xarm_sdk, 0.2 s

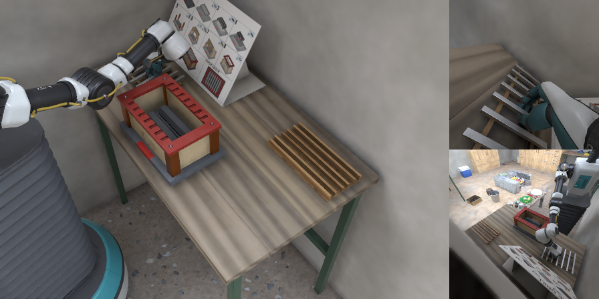R 629 -57 26, 1 10 -99, 11 99 10, 5, tips 15 37 124, 23 57 125, 7 57 125, -10 40 64, -21 39 58. Base. Camera -196 -1030 1071, 51 41 -76, 62 -78 0
arm.set_servo_cartesian([628.6, -56.5, 26.0, 174.0, -0.1, 173.6])
arm.set_gripper_position(45)
arm.move_thumb(15.1, 37.3, 124.0)
arm.move_index(23.4, 57.2, 125.3)
arm.move_middle(6.5, 57.5, 124.6)
arm.move_ring(-10.0, 40.2, 63.9)
arm.move_little(-21.2, 38.9, 57.8)
base.move(0.0, 0.0, 0.0)

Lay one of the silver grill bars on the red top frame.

arm.set_servo_cartesian([630.3, -62.3, 53.2, 173.8, 0.1, 173.1])
arm.set_gripper_position(0)
arm.move_thumb(17.0, 56.2, 116.7)
arm.move_index(21.7, 47.5, 121.7)
arm.move_middle(5.4, 48.5, 120.8)
arm.move_ring(-9.9, 40.2, 60.9)
arm.move_little(-20.0, 38.9, 56.2)
base.move(-0.2, -0.2, 0.0)
